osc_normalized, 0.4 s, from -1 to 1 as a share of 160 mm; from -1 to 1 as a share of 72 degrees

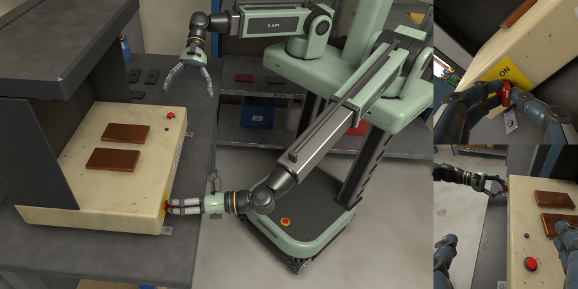R 594 -208 225, 61 55 -58, 73 -67 14, 126, tips 0 -75 145, 12 74 147, -12 74 147. L 828 32 68, 69 -69 -21, -61 -40 -69, 6, tips 0 12 145, 12 -11 146, -12 -11 146. Camera 1079 494 775, -48 -55 -68, -77 64 2

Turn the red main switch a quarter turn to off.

[-0.003, 0.002, 0.005, -0.003, 0.000, 0.001, -1.00, 0.000, 0.000, 0.000, 0.000, 0.000, 0.000, 0.000, 0.000, 0.000, 0.000, 0.000, 0.000, -0.364, 0.362, 0.109, 1.00, 0.000, -0.006, -0.002, 0.000, 0.000, 0.000, 0.000, 0.007, -0.002]
